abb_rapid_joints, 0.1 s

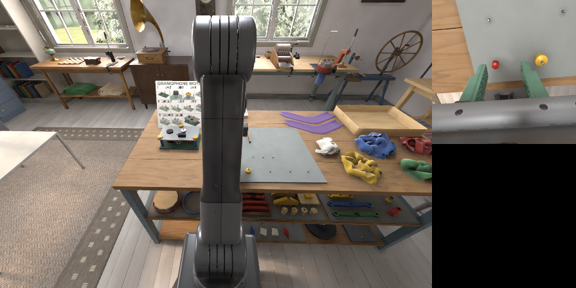R joints -2 31 92 1 57 1, 514 -48 145, 0 1 -100, 2 -100 -1, 45. Torso joints 430. Base. Head 3 41. Camera -84 4 679, 75 3 -66, 5 -100 0
MoveAbsJ [-1.9,30.6,92.1,0.5,57.2,0.5], vmax, fine, tool0;
g_MoveTo 45.0;
Set_torso [430.0];
Set_base [0.0,0.0,0.0];
Set_head [2.6,41.3];

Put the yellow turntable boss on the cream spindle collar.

MoveAbsJ [4.0,29.5,95.2,0.1,55.4,-5.1], vmax, fine, tool0;
Set_base [0.0,-0.1,0.0];
Set_head [2.5,41.3];
